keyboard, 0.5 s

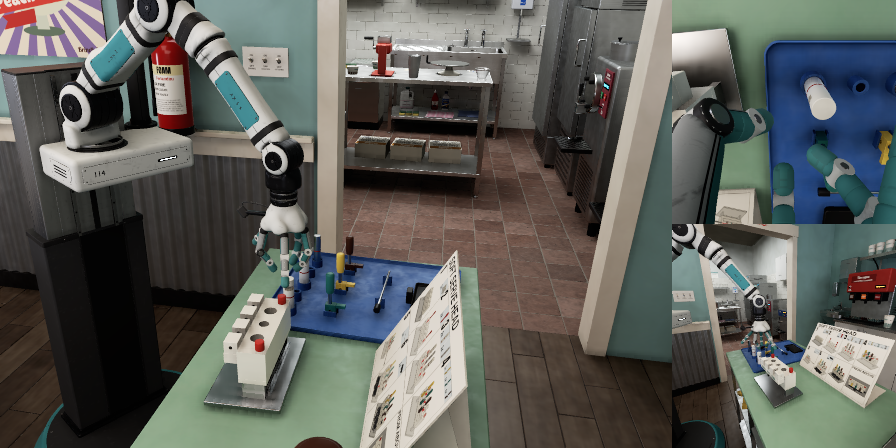R -108 597 1170, 0 100 -1, 92 0 38, 38, tips 0 -27 147, 113 -37 129, 16 22 147, -16 21 147, -113 -36 129. Camera 756, 0 39 92, 100 -1 0

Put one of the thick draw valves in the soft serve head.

> d3 f24 w37 q18
